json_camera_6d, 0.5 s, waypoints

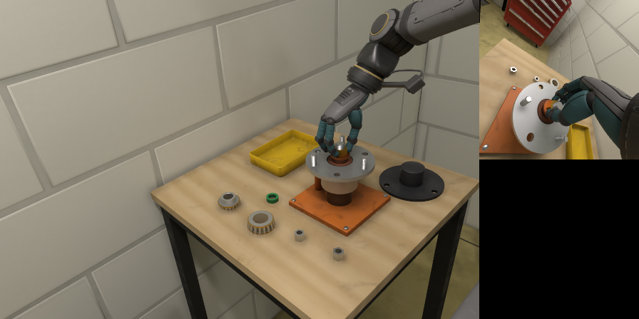R 188 -21 722, 12 85 52, -95 25 -19, 16, tips 16 25 104, 20 54 104, 4 54 104. Base. Camera 504, -12 -85 -51
{"arm": {"position": [0.188, -0.021, 0.722], "rotation": [0.292, 0.468, -0.834, -0.948, 0.254, -0.190], "gripper": 0.016, "thumb": [0.016, 0.025, 0.104], "index": [0.020, 0.054, 0.104], "middle": [0.004, 0.054, 0.104]}, "base": [0.000, 0.000, 0.000]}

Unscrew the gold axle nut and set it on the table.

{"arm": {"position": [0.186, -0.022, 0.722], "rotation": [0.993, -0.096, -0.063, -0.005, 0.516, -0.857], "gripper": 0.001, "thumb": [0.014, 0.050, 0.094], "index": [0.018, 0.043, 0.101], "middle": [0.005, 0.043, 0.100]}, "base": [0.000, 0.000, 0.000]}
